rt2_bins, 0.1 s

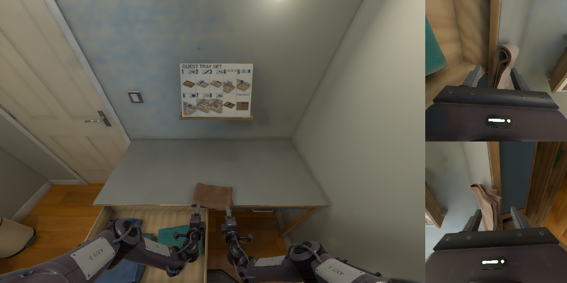R 445 -81 813, 93 8 -37, -37 0 -93, 66. L 451 78 820, 91 -7 -41, 41 0 91, 67. Base. Head 0 43. Camera 138 0 1654, 73 0 -68, 0 -100 0

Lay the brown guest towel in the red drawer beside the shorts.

0 134 129 127 128 128 128 108 134 128 126 128 128 128 107 128 128 128 128 128
